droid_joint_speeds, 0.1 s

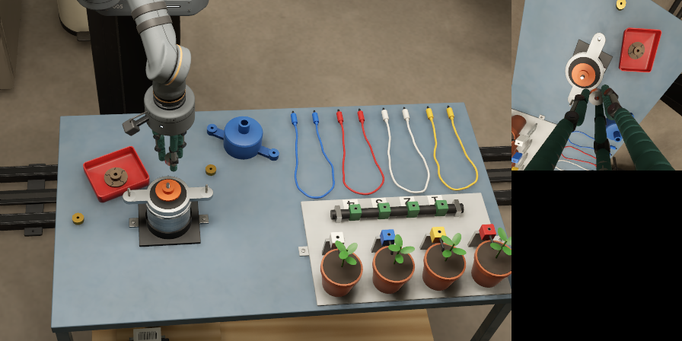R joints 23 -45 37 86 -18 67 -156, 587 98 196, 0 1 -100, -35 -94 -1, 27. Torso joints 820. Camera 1650 99 1634, -58 10 -81, 7 99 7

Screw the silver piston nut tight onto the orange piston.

[-0.17, 0.36, 0.32, -0.55, -0.09, 0.28, -0.25, 0.85, 0.000]
